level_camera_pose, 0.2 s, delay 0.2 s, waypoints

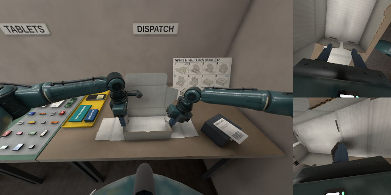R 122 438 320, -35 93 -7, 93 36 3, 0. L -113 387 327, 1 100 1, 4 1 -100, 62. Base. Head -1 38. Camera 1288, 0 61 79, 100 0 0
R531609330465593493593536503000 L472597332501600501504501400062 B500500500 E500500

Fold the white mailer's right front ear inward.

R530610330464593493593537503000 L471601332501600500504500400063 E502500
